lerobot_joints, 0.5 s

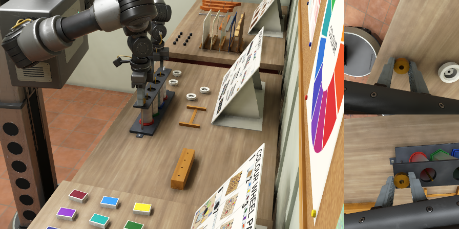R joints 117 11 -117 129 -57 8 -156, 388 -100 138, 0 0 -100, 0 100 0, 28. L joints 99 58 -124 125 -65 -11 67, 386 380 15, 1 -1 -100, 100 7 1, 28. Torso joints 718. Base. Camera 600 -1370 860, -7 85 -52, 100 9 2
{"right_j1.pos": 117.0, "right_j2.pos": 10.8, "right_j3.pos": -116.8, "right_j4.pos": 128.6, "right_j5.pos": -57.4, "right_j6.pos": 8.2, "right_j7.pos": -156.0, "right_grip.pos": 26, "left_j1.pos": 99.2, "left_j2.pos": 58.5, "left_j3.pos": -124.4, "left_j4.pos": 125.0, "left_j5.pos": -64.7, "left_j6.pos": -10.9, "left_j7.pos": 66.7, "left_grip.pos": 26, "t1.pos": 718.4, "forward.pos": 0.0, "left.pos": 0.0, "turn_left.pos": 0.0}

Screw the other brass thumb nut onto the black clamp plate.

{"right_j1.pos": 116.8, "right_j2.pos": 10.9, "right_j3.pos": -117.0, "right_j4.pos": 128.6, "right_j5.pos": -57.4, "right_j6.pos": 8.0, "right_j7.pos": -156.2, "right_grip.pos": 0, "left_j1.pos": 106.6, "left_j2.pos": 53.9, "left_j3.pos": -119.8, "left_j4.pos": 129.5, "left_j5.pos": -71.3, "left_j6.pos": -2.6, "left_j7.pos": 86.5, "left_grip.pos": 0, "t1.pos": 718.2, "forward.pos": 0.0, "left.pos": 0.0, "turn_left.pos": 0.0}
